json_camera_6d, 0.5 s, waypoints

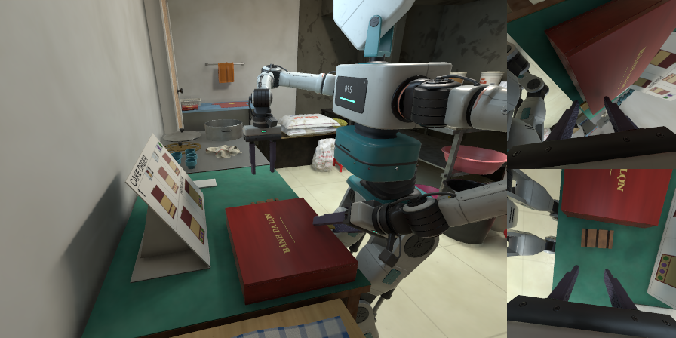R 35 2 949, 3 93 38, -97 11 -20, 61. L 204 153 700, -46 24 85, -86 -37 -36, 60. Base. Camera 1260, -2 -93 -38
{"right": {"position": [0.035, 0.002, 0.949], "rotation": [0.225, 0.362, -0.904, -0.974, 0.109, -0.199], "gripper": 0.061}, "left": {"position": [0.204, 0.153, 0.700], "rotation": [-0.223, 0.898, -0.378, -0.857, -0.366, -0.363], "gripper": 0.060}, "base": [0.000, 0.000, 0.000]}

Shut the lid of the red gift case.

{"right": {"position": [0.035, 0.002, 0.949], "rotation": [0.225, 0.363, -0.904, -0.974, 0.108, -0.199], "gripper": 0.061}, "left": {"position": [0.237, 0.130, 0.631], "rotation": [-0.223, 0.899, -0.377, -0.857, -0.365, -0.363], "gripper": 0.060}, "base": [0.000, 0.000, 0.000]}
